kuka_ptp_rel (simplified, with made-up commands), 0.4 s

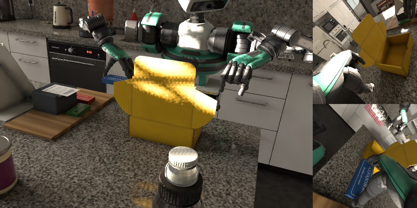R joints 99 71 -78 113 119 -71 -51, 440 -183 130, 14 2 -99, 0 100 2, 96, tips 16 -19 119, 21 111 121, 4 110 123, -12 110 120, -28 103 102. L joints 110 78 -85 110 108 -53 -12, 518 234 189, 19 -18 -97, -70 67 -26, 43, tips 15 -7 124, 15 -86 126, 6 -44 74, -10 -40 66, -21 -39 60. Torso joints 228. Base. Camera 1342 289 474, -86 -31 -40, -36 93 5

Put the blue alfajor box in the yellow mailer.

R: PTP_REL {A1 2.11, A2 -20.13, A3 -3.51, A4 -9.11, A5 -6.55, A6 5.10, A7 9.81}
R: SET_thumb({thumb_x -1.5, thumb_y -0.1, thumb_z -0.3})
R: SET_ring({ring_x -0.1, ring_y 1.3, ring_z 0.1})
L: PTP_REL {A1 0.09, A2 0.03, A3 0.06, A4 0.06, A5 0.00, A6 -0.08, A7 0.06}
L: GRIP(43.7)
